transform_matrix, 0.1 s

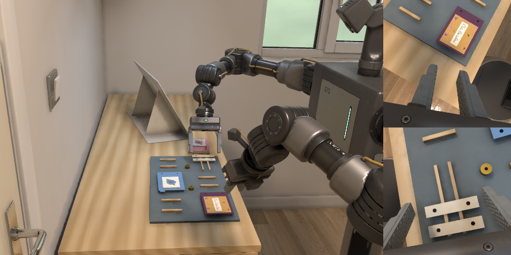R 470 -254 880, 4 53 -85, 100 -8 0, 92. L 482 179 976, 14 -55 -82, -97 -26 1, 28. Base. Camera 747 1015 1483, -16 -92 -37, -99 16 4
right matrix: 0.067 0.997 0.043 0.470 0.846 -0.079 0.528 -0.254 0.530 0.001 -0.848 0.880; gripper: 0.092
left matrix: 0.213 -0.967 0.141 0.482 -0.794 -0.256 -0.552 0.179 0.570 0.006 -0.822 0.976; gripper: 0.028
base: 0.000 0.000 0.000

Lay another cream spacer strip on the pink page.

right matrix: 0.060 0.997 0.038 0.471 0.846 -0.071 0.528 -0.255 0.529 0.001 -0.848 0.868
left matrix: 0.212 -0.967 0.140 0.482 -0.794 -0.254 -0.552 0.179 0.570 0.005 -0.822 0.976
